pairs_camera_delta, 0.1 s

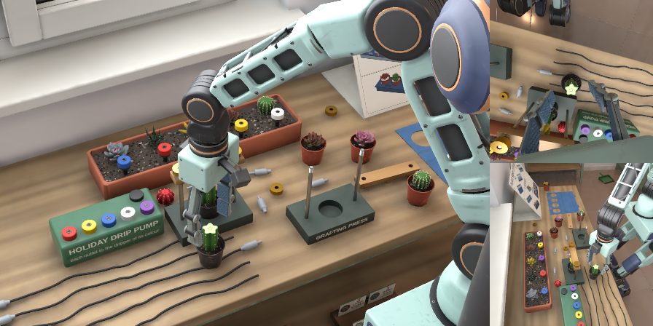R -62 103 1454, -2 73 68, -56 56 -61, 76. Base. Camera 1183, 2 -73 -68

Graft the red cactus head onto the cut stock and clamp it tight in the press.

position x=-1 y=+26 z=+24 rotation rx=+0.0 ry=-0.1 rz=+0.0 | base forward=+0 left=+0 turn_left=+0.0
